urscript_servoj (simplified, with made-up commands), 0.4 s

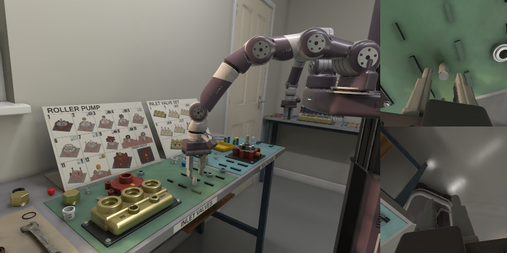R joints 80 26 61 61 0 32 -27, 132 -589 152, 0 -1 -100, -79 -62 1, 24. L joints 14 77 9 60 0 34 -66, 541 306 49, 0 0 -100, -79 -61 0, 34. Torso joints 888. Base. Camera 364 1067 378, 25 -95 -20, -96 -27 5
right: servoj([1.3930, 0.4516, 1.0567, 1.0670, -0.0076, 0.5582, -0.4787])
right: rq_move(189)
left: servoj([0.2403, 1.3487, 0.1629, 1.0385, -0.0032, 0.5938, -1.1514])
left: rq_move(162)
set_torso([0.888])
set_base([0.000, 0.000, 0.0000])

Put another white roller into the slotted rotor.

left: servoj([0.2400, 1.3945, 0.1589, 1.0016, -0.0035, 0.5863, -1.1509])
set_base([0.000, 0.000, -0.0001])
